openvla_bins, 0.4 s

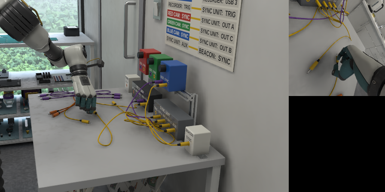R -222 63 1268, -19 94 29, 58 35 -73, 8, tips 18 31 106, 18 63 108, 6 44 74, -10 40 66, -22 39 60. Base. Camera 494, 3 -95 -31

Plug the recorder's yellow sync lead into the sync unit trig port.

123 128 124 129 216 115 20 128 128 128 128 128 128 128 128 128 128 128 128 128 128 128 128 128 128
